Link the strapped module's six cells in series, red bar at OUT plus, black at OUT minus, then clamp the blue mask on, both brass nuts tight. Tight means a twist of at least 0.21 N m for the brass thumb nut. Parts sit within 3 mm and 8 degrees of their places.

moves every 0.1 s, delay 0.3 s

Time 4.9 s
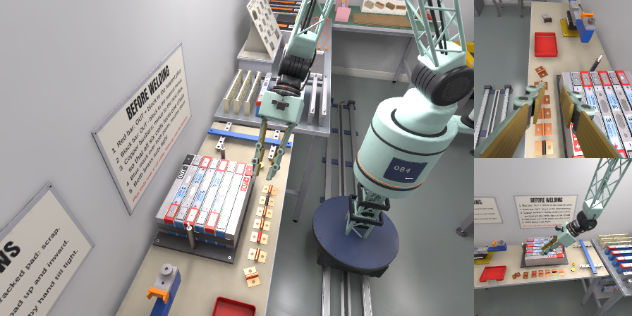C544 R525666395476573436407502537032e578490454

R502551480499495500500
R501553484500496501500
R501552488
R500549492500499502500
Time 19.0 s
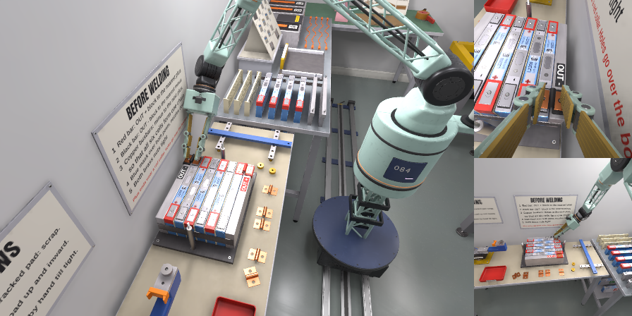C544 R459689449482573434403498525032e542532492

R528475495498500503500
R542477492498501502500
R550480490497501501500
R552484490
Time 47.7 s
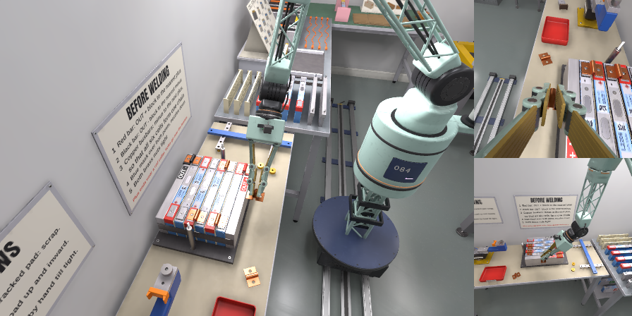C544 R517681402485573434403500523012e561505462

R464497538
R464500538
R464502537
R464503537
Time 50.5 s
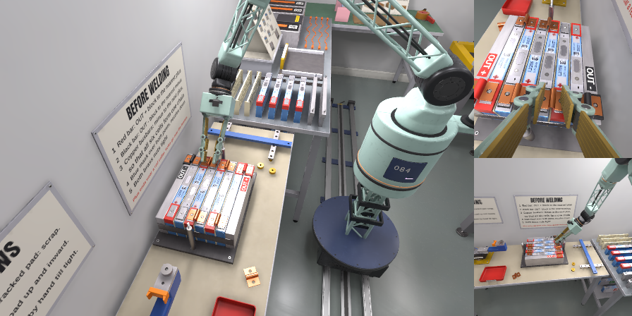C544 R477691445484573434403500523032e546525491

R503478494506496503500
R505478486512493507500
R511483473517488509500
R516490464520485510500
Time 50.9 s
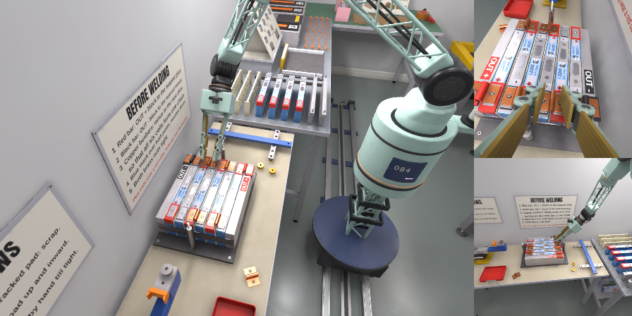C544 R477685444484575435402498521032e550520489

R518497457521483511500
R520498454521481511500
R521500453521480511500
R522503451520480511500
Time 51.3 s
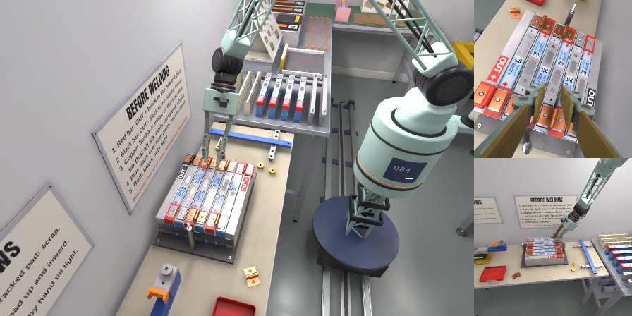C544 R483680430483586452402480498032e559507469

R522504450519479512500
R522505450518479512500
R522505449517479513500
R522506450516478513500
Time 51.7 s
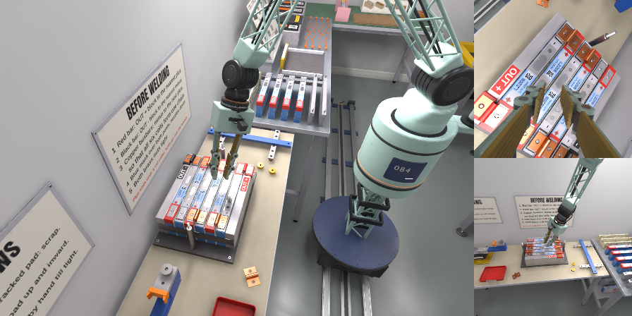C544 R492681410478594472412469463032e568500445

R523508451515478513500
R522509451514478513500
R521509451513478514500
R520510452513478514500
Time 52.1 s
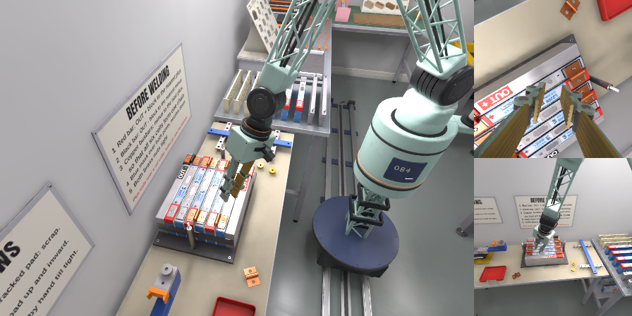C544 R501684389467593486436467431032e577499422

R519511453512479514500
R519514455511479513500
R517517458510480513500
R517519461510480514500
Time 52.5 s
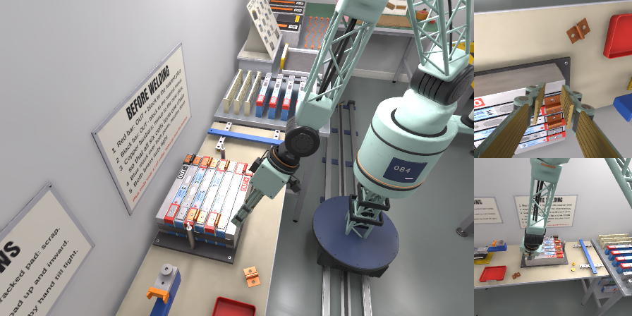C544 R511688367451586490473474407032e583503401

R516522464509480514500
R513526468508481513500
R510531475508483512500
R509534481507484511500
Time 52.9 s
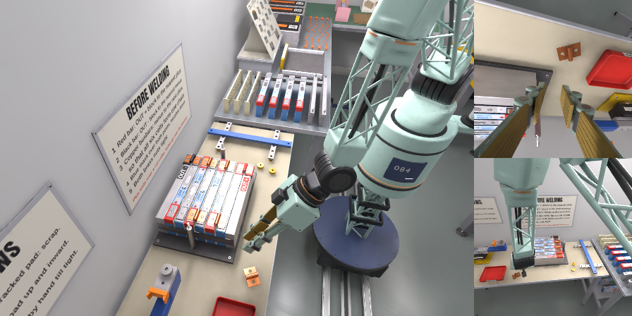C544 R517695352439579487502485401032e587514381

R505530489505488509500
R501522496503493506500
R500512499
R500505501500499501500
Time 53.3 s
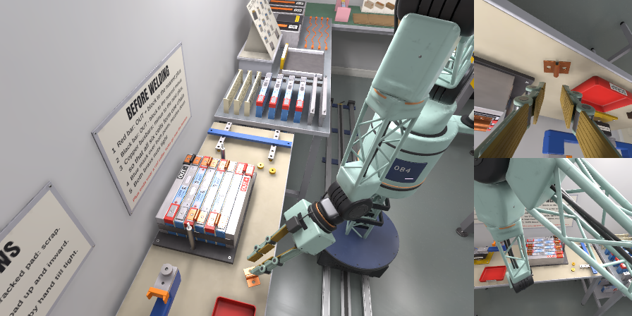C544 R521708343432570481525498403032e585531366

hold
hold
R497503499
R494507498
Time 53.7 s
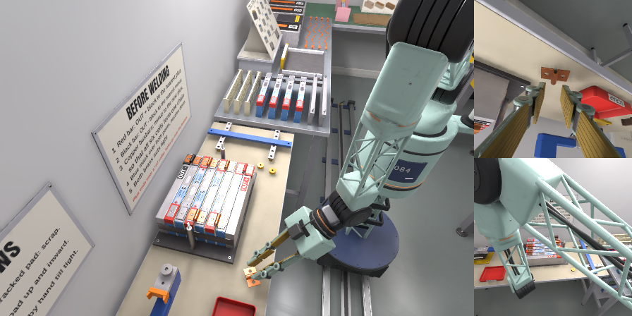C544 R521711343430569480528500404032e583535364

R493511498
R494512499
R497511500
R498509500
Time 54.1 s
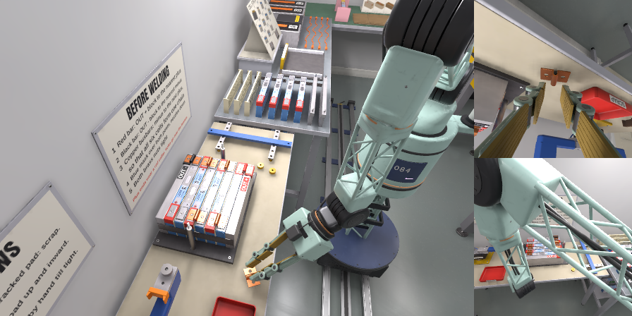C544 R519714342430569480527500404032e581538363

R500505500
hold
R500500500
R500500500500500499468
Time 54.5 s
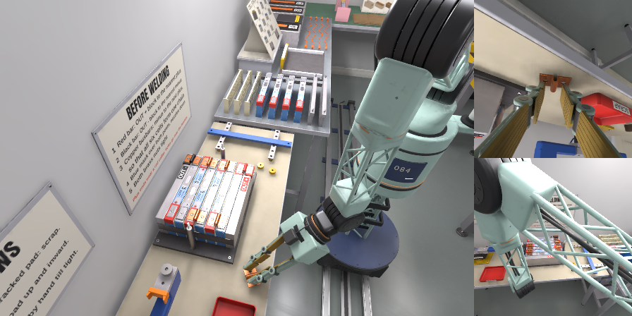C544 R518718342430569480527500404032e580542362

hold
hold
hold
hold
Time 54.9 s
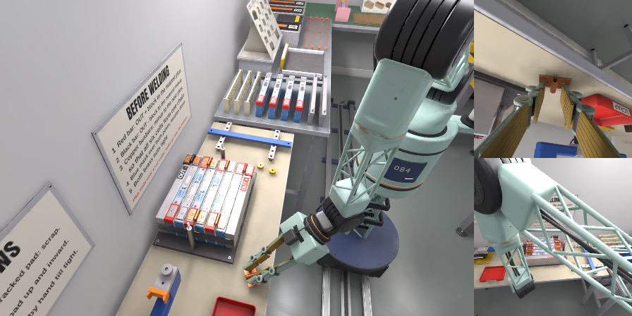C544 R518718342431569480527499404027e579541363

hold
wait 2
R500490500
R499479500500498500500
R497465502501494500500
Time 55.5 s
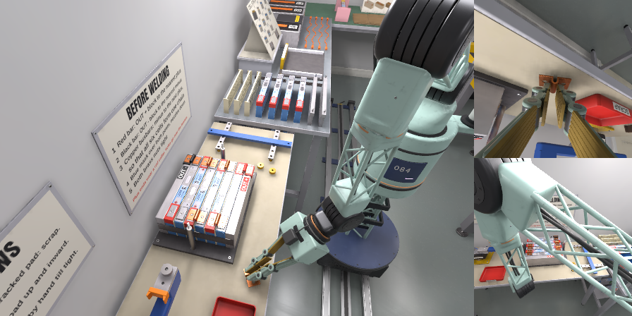C544 R518718342431569480527499404012e579541363

R493456504500489500500
R487450508499486499500
R481450514499484499500
R473455519499483499500
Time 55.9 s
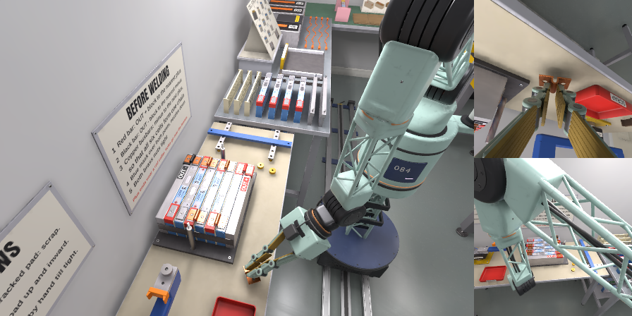C544 R517707343431569477533501406012e581529371

R467459522499483500500
R464466524499483499500
R463472526499485499500
R463478527499486500500
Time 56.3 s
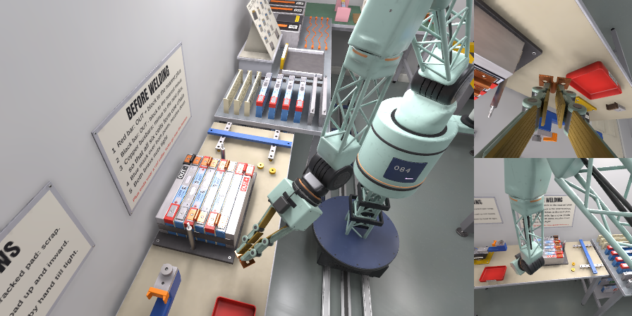C544 R508688349438569463552501415012e577511396

R463481526498487500500
R463484526498488500500
R463487526499489500500
R463489526499489501500
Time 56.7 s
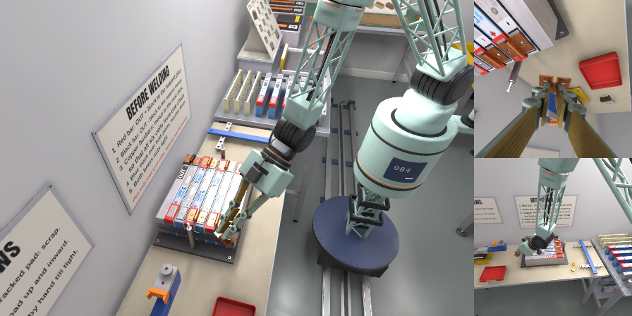C544 R493676359447570451569501427012e571506419

R464492526499489501500
R465494525499489501500
R466498524500488500500
R466503524500487500500
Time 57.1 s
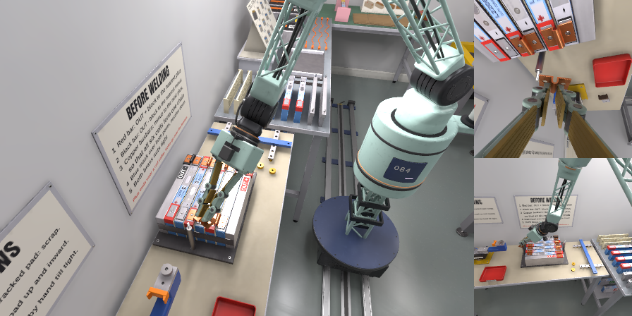C544 R477671370457569443580500440012e563507435

R465508524499486501500
R469519522499485501500
R475530518499485501500
R484532511499488502500
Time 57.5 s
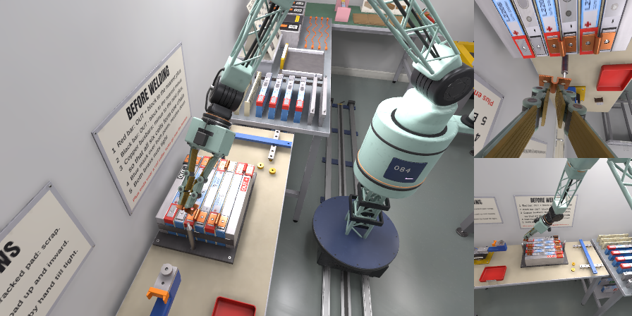C544 R463671380469570436590499456012e553516447

R493526505499492502500
R500514501
R500505499500500501500
R501501500
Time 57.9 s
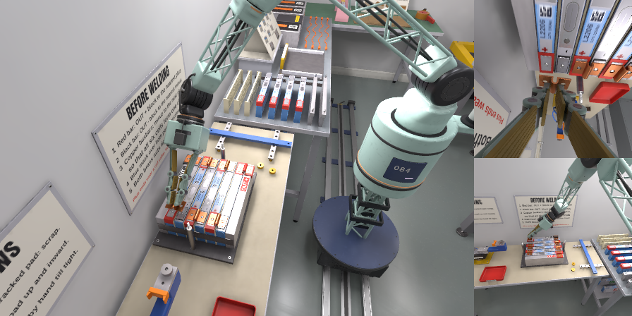C544 R453683387483569430597499476012e540533453

hold
hold
R500503500
R500507500
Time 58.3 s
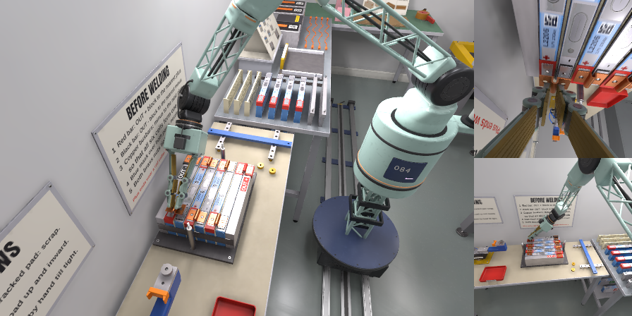C544 R453685386483569430597500477012e540534453

R500510500
R500509501
R500507501
R500506500500500500520
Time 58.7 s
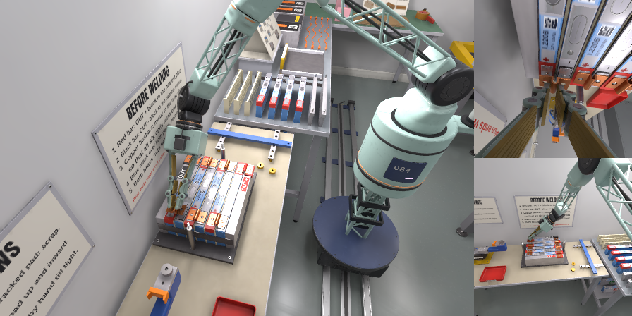C544 R454687386483569430597500477012e538535453

R500505500
hold
hold
hold
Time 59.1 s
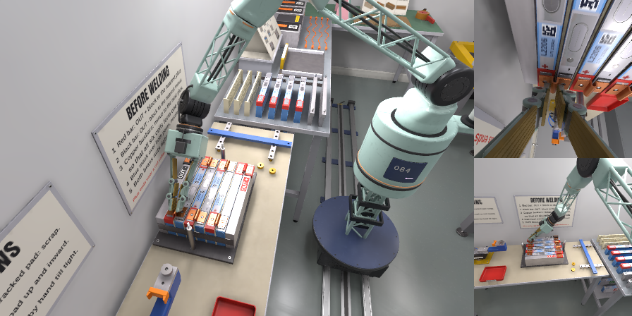C544 R453691387484569429597500477016e537537453

hold
hold
hold
R500492499
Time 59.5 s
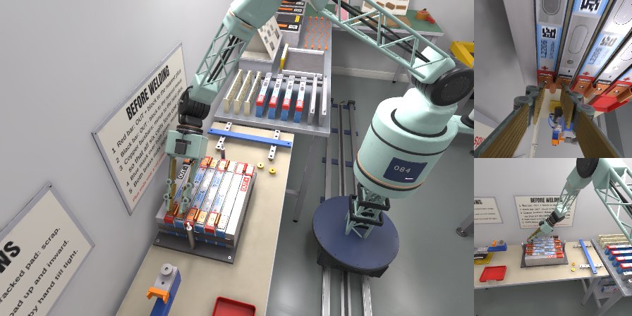C544 R454691387483569429597500477032e537537453

R500484500500500500524
R501475501499502501500
R502471504497505501500
R507467512495509500500
R512466521494512499500
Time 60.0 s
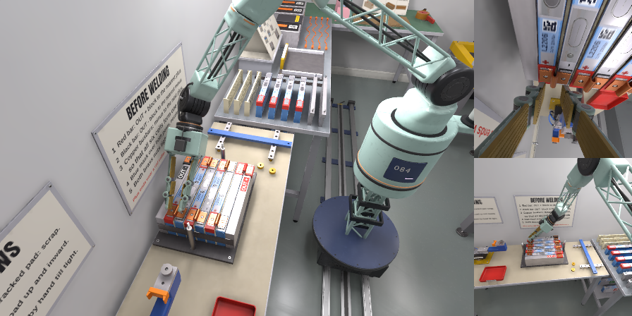C544 R454685387482568429597500476034e540533454

R518471530493514498500
R521479534493514497500
R523487540494515496500
R525491543495516495500
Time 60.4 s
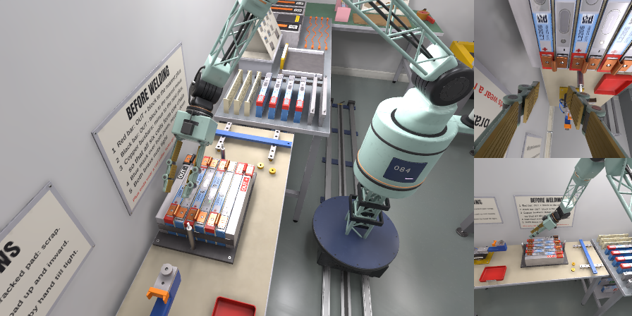C544 R458671395470563428591497459056e549520459

R527494545496516495500
R527498545497515494500
R527501546497515494500
R527503546498515495500
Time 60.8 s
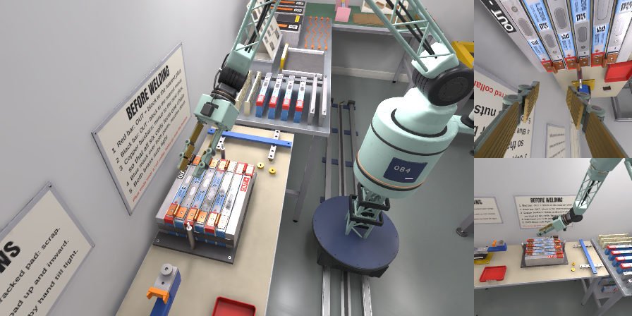C544 R470666415454559433577488437056e556510469

R527504546499515495500
R528505545500515495500
R527506546501515495500
R526507545501515495500
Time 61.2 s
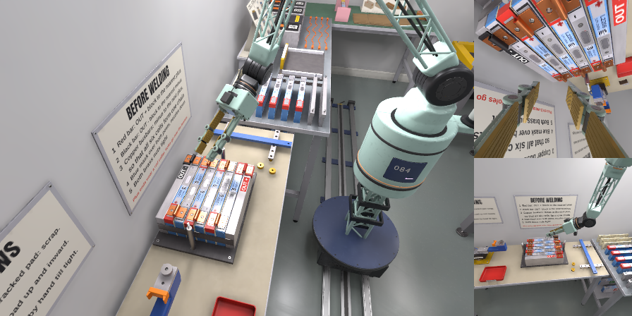C544 R481667435444560443559481422056e562504479

R527507546502515495500
R527507546502516495500
R527507546503516495500
R526508546503516495500
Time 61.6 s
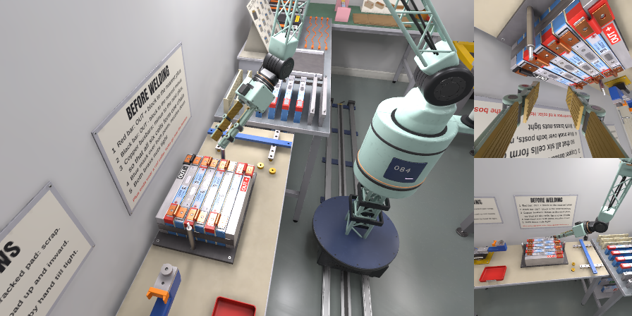C544 R491669452437563455542479412056e567500487

R526510546504515495500
R526513545505516495500
R526516544505516494500
R525520543506516493500
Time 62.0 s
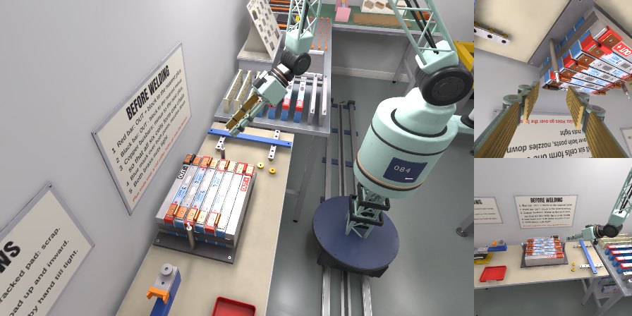C544 R503672472432567471520479404056e572498494

R524523542506515493500
R522527538507515493500
R519533534507514493500
R516537528508513492500
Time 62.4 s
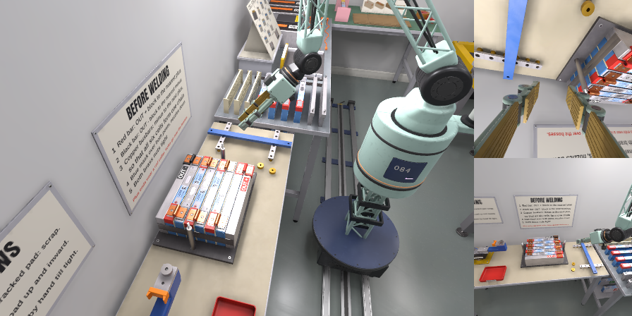C544 R514679490433573489498484401056e571499499

R511541521508511491500
R508542514507508492500
R504535508506506494500
R501524503505504495500
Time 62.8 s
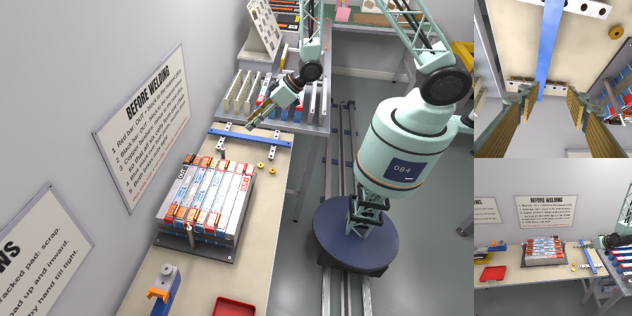C544 R521694502440580506481492402056e562509500

R500511499
hold
hold
hold
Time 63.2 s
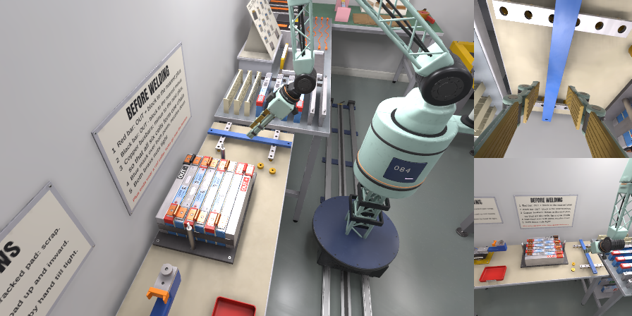C544 R522704504445583513475499403056e554517497

R499501500
hold
hold
R499501500
